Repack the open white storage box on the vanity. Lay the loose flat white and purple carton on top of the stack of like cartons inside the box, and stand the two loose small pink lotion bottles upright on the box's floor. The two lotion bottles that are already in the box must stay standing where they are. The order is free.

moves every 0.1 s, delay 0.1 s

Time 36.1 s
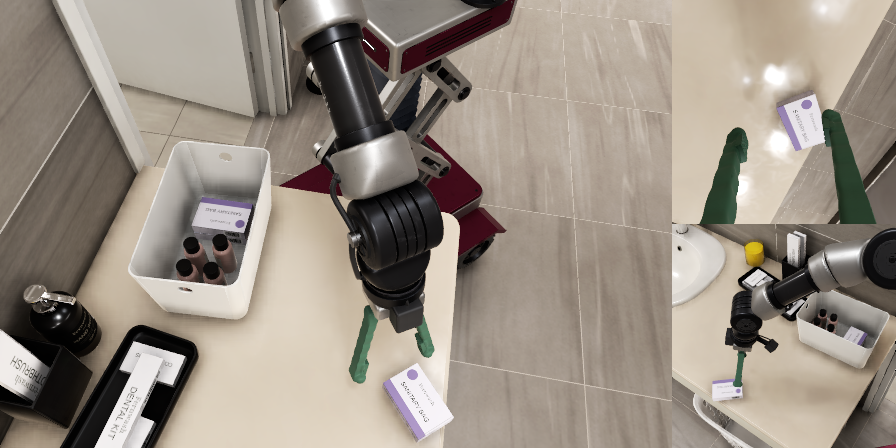C556 R522677307508598483591500541082e498568392

R518508489499490500500
R511503494499494500500
R504500499500498500503
R502499501
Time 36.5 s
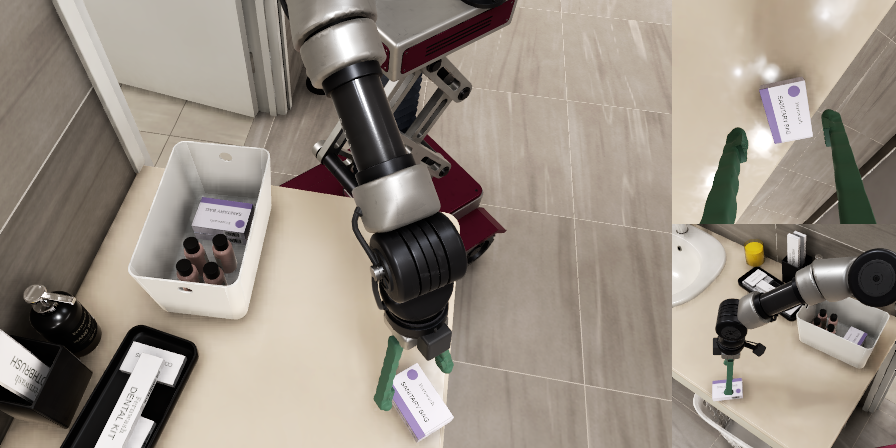C556 R527680304510598484587500550083e501574390

hold
hold
hold
R505507499
R508517497499500500495
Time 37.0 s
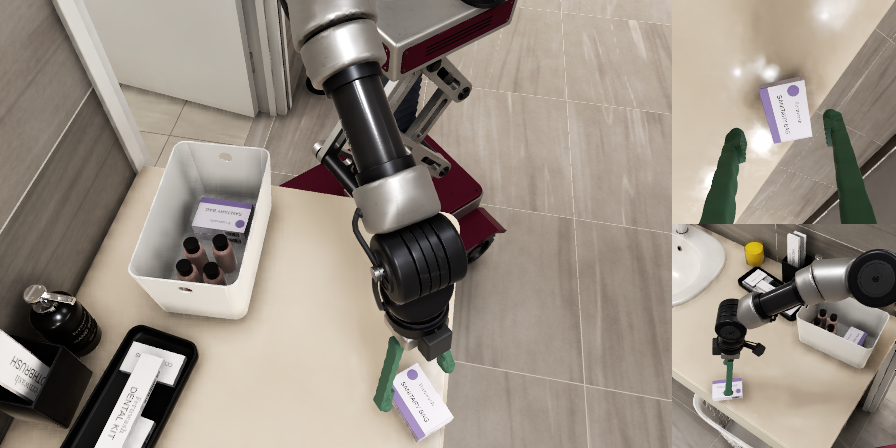C556 R527680303510598483587500550085e502575389

R509524497
R506526498500500500495
R504523500
R502518501499500500494
